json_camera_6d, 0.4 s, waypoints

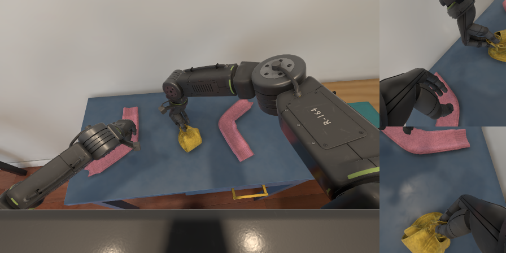R -28 10 691, 40 83 38, -51 -14 85, 0, tips 11 31 105, 15 42 105, 3 42 106, -11 39 102, -23 39 92. L -203 39 627, -1 50 87, -1 87 -50, 24, tips 13 -21 104, 18 -57 106, 4 -58 105, -10 -58 102, -23 -60 92. Base. Head 0 60. Camera 776, 0 -50 -87
{"right": {"position": [-0.028, 0.010, 0.691], "rotation": [-0.761, 0.537, -0.365, -0.509, -0.144, 0.849], "gripper": 0.000, "thumb": [0.011, 0.031, 0.105], "index": [0.015, 0.042, 0.105], "middle": [0.003, 0.042, 0.106], "ring": [-0.011, 0.039, 0.102], "little": [-0.023, 0.039, 0.092]}, "left": {"position": [-0.203, 0.039, 0.627], "rotation": [1.000, 0.010, 0.001, -0.009, 0.868, -0.496], "gripper": 0.024, "thumb": [0.013, -0.021, 0.104], "index": [0.018, -0.057, 0.106], "middle": [0.004, -0.058, 0.105], "ring": [-0.010, -0.058, 0.102], "little": [-0.023, -0.060, 0.092]}, "base": [0.000, 0.000, 0.000], "head": [-0.002, 1.049]}

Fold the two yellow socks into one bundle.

{"right": {"position": [-0.030, 0.006, 0.690], "rotation": [-0.761, 0.536, -0.365, -0.508, -0.144, 0.849], "gripper": 0.018, "thumb": [0.012, 0.021, 0.105], "index": [0.017, 0.058, 0.106], "middle": [0.003, 0.056, 0.106], "ring": [-0.011, 0.055, 0.103], "little": [-0.025, 0.059, 0.093]}, "left": {"position": [-0.203, 0.039, 0.627], "rotation": [1.000, 0.011, 0.001, -0.009, 0.868, -0.496], "gripper": 0.024, "thumb": [0.013, -0.021, 0.104], "index": [0.018, -0.057, 0.106], "middle": [0.004, -0.058, 0.105], "ring": [-0.010, -0.058, 0.102], "little": [-0.023, -0.060, 0.092]}, "base": [0.000, 0.000, 0.000], "head": [-0.003, 1.049]}
